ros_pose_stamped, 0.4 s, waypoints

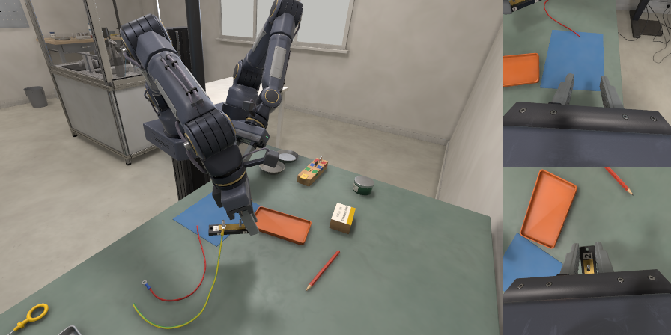R 637 -344 93, 22 26 -94, 77 -64 0, 24. L 421 -203 101, 12 -76 -64, -99 -15 -1, 42. Camera 934 -650 489, -60 61 -51, 70 71 2
right_pose: {position: {x: 0.6370, y: -0.3439, z: 0.0931}, orientation: {x: -0.892, y: -0.417, z: -0.157, w: 0.071}}
right_gripper: {position: 0.0239}
left_pose: {position: {x: 0.4213, y: -0.2027, z: 0.1010}, orientation: {x: 0.686, y: -0.593, z: 0.323, w: 0.272}}
left_gripper: {position: 0.0420}

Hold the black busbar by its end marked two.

right_pose: {position: {x: 0.6049, y: -0.3193, z: 0.1476}, orientation: {x: -0.814, y: -0.555, z: -0.143, w: 0.097}}
right_gripper: {position: 0.0000}
left_pose: {position: {x: 0.4211, y: -0.2027, z: 0.1008}, orientation: {x: 0.686, y: -0.593, z: 0.323, w: 0.272}}
